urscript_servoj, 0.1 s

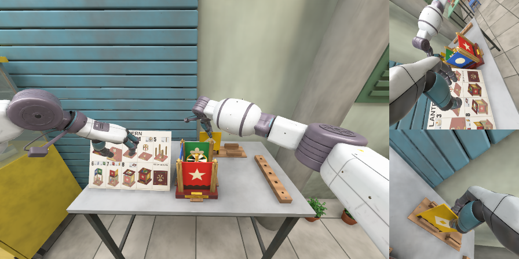R joints 115 23 -84 75 44 -84 48, 948 -97 170, -1 -35 -94, 100 -2 0, 0, tips 22 46 153, 33 66 154, 9 65 155. L joints 105 77 -62 125 88 -59 -27, 641 287 271, 37 14 -92, -36 93 0, 50, tips 21 -23 153, 34 -93 155, 9 -94 155. Torso joints 390. Base. Head 0 29. Camera 242 0 588, 88 0 -48, 0 -100 0
servoj([2.0102, 0.3957, -1.4685, 1.3107, 0.7608, -1.4650, 0.8309]) # right
rq_move(255) # right
set_thumb([0.022, 0.046, 0.153]) # right
set_index([0.033, 0.066, 0.154]) # right
set_middle([0.009, 0.065, 0.155]) # right
servoj([1.8297, 1.3372, -1.0894, 2.1899, 1.5397, -1.0352, -0.4766]) # left
rq_move(147) # left
set_thumb([0.021, -0.023, 0.153]) # left
set_index([0.034, -0.093, 0.155]) # left
set_middle([0.009, -0.094, 0.155]) # left
set_torso([0.390])
set_base([0.000, 0.000, 0.0000])
set_head([0.0013, 0.4984])

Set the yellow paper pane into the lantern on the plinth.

servoj([2.0184, 0.3961, -1.4726, 1.3112, 0.7682, -1.4667, 0.8320]) # right
set_thumb([0.023, 0.057, 0.150]) # right
set_index([0.032, 0.061, 0.152]) # right
set_middle([0.008, 0.058, 0.152]) # right
set_thumb([0.022, -0.022, 0.154]) # left
set_base([0.000, 0.000, 0.0001])
